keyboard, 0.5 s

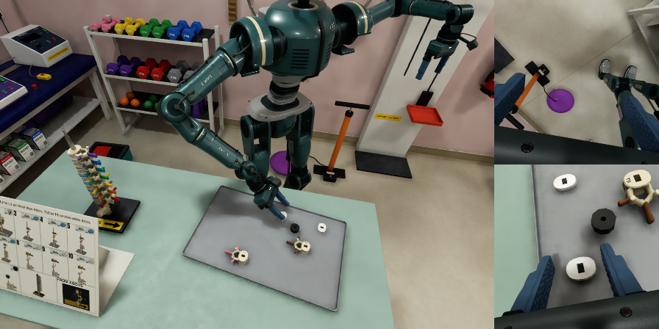R 150 794 576, 66 71 -25, -35 0 -94, 52. L 731 474 1015, 0 100 -1, -87 0 -49, 110. Base. Camera 840, 2 70 71, 100 -2 0

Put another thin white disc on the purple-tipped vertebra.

R> f22
